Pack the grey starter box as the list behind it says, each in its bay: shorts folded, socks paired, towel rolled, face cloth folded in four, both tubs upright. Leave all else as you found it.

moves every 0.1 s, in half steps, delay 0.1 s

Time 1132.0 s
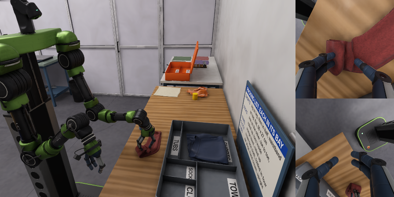C525 R434665417500600500422500562030t500476645i512523647m488523646e351659440 L488704499488599495590513541046t500532646i512469647m488469647e403655534

L502506502512500474500
L501504504506500487500
L502502502
Li500501500
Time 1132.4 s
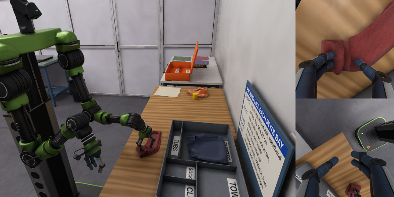C525 R434665417500600500421500562030t500476645i512523647m488523646e351659440 L489705499500600500591500541046t500532646i512469647m488469647e399656535

hold
hold
L498494502
L498488500502500498500
L498480500
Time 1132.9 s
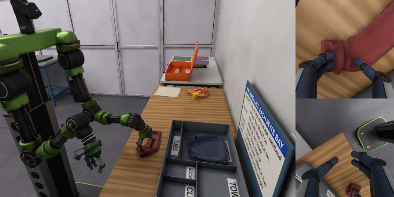C525 R434665417500600500422500562030t500476645i512523647m488523646e351659440 L489705499500600500591500541046t500532646i512469647m488469647e399656535

L496472501501500496500
L496466501501500496500
L494464499503500493500
L487466494503500491500
